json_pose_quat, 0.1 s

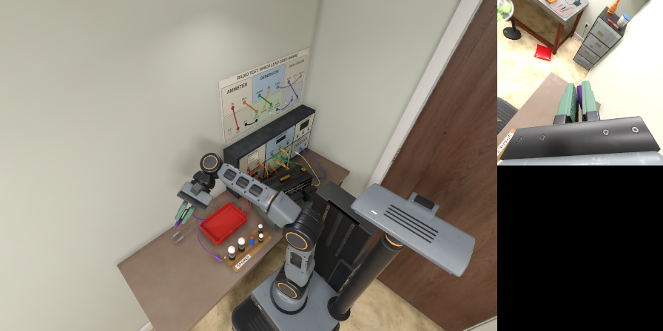R 326 -276 416, 84 29 -46, 53 -65 55, 10. Base. Camera 435 188 1039, -46 -57 -68, -79 62 1
{"arm": {"position": [0.326, -0.276, 0.416], "rotation": [0.088, 0.749, 0.410, 0.512], "gripper": 0.010}, "base": [0.000, 0.000, 0.000]}

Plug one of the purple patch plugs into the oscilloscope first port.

{"arm": {"position": [0.327, -0.282, 0.499], "rotation": [0.166, 0.745, 0.286, 0.579], "gripper": 0.000}, "base": [0.000, 0.000, 0.001]}
